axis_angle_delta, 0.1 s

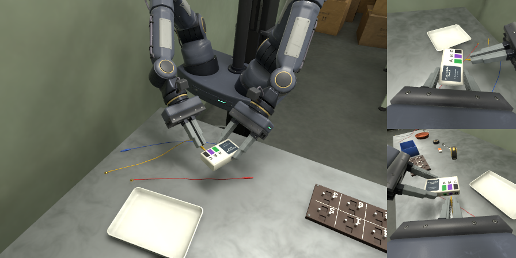R 556 238 111, 22 79 -58, 96 -27 0, 5. L 521 311 108, 75 -18 -64, -24 -97 0, 56. Camera 1020 590 657, -59 -48 -65, -63 78 1

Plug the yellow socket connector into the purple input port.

right position: 0.0 0.0 0.0; rotation: 0.25 -0.48 0.84 0.1; gripper: 0.0
left position: 0.0 0.0 0.0; gripper: 4.6
